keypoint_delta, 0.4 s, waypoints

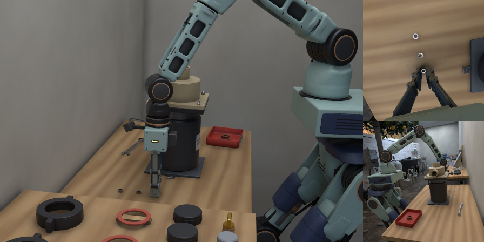R -47 551 1200, 0 100 0, 7 0 100, 13. Camera 571, 1 28 96, 100 -4 0

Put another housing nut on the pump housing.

R500488500501500513499500488
